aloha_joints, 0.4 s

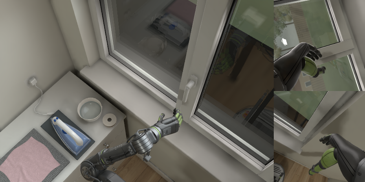R joints 167 28 -97 78 -58 109 -127, 290 -126 1460, 0 0 -100, 100 0 0, 96, tips 15 -12 123, 21 106 124, 4 106 125, -13 107 122, -28 104 102. L joints -37 83 88 128 84 -74 -41, 389 421 1264, 69 53 -49, -61 79 -1, 34, tips 15 -22 124, 21 -71 126, 4 -71 126, -12 -72 122, -28 -74 109. Torso joints 425. Camera -80 163 2450, 35 33 -88, 65 -76 -2
[-0.650, 1.453, 1.536, 2.228, 1.461, -1.295, -0.713, 0.35, 0.015, -0.022, 0.124, 0.021, -0.071, 0.126, 0.004, -0.071, 0.126, -0.012, -0.072, 0.122, -0.028, -0.074, 0.109, 2.912, 0.495, -1.684, 1.364, -1.004, 1.902, -2.209, 1.00, 0.015, -0.012, 0.123, 0.021, 0.106, 0.124, 0.004, 0.106, 0.125, -0.013, 0.107, 0.122, -0.028, 0.104, 0.102, 0.425]

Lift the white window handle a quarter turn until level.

[-0.631, 1.638, 1.511, 2.101, 1.504, -1.219, -0.761, 0.35, 0.015, -0.022, 0.124, 0.021, -0.071, 0.126, 0.004, -0.071, 0.126, -0.012, -0.072, 0.122, -0.027, -0.073, 0.109, 2.911, 0.492, -1.684, 1.363, -1.004, 1.902, -2.209, 1.00, 0.015, -0.012, 0.123, 0.021, 0.106, 0.124, 0.004, 0.106, 0.125, -0.013, 0.107, 0.122, -0.028, 0.104, 0.102, 0.425]
